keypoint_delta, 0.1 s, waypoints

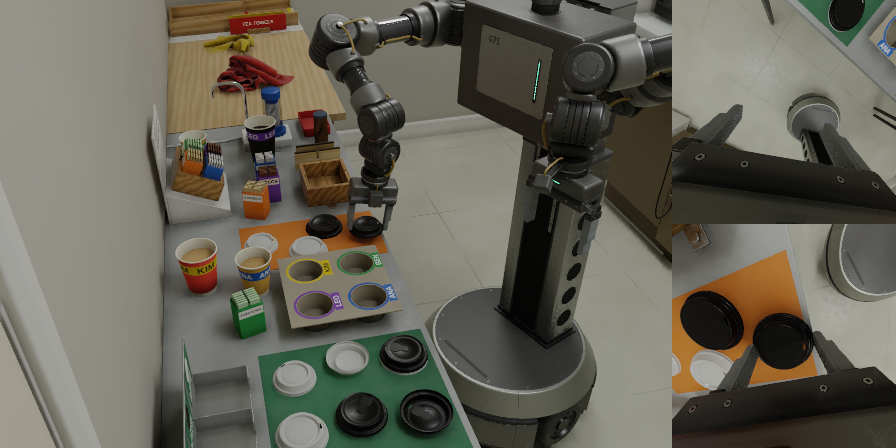R 48 923 1326, -13 99 -1, 98 13 12, 77. L 362 673 934, 0 100 0, -55 0 84, 110. Base. Camera 955, -2 57 82, 100 3 0

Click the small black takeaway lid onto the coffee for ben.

R499479500507502500499499499 L500500500 B500500500
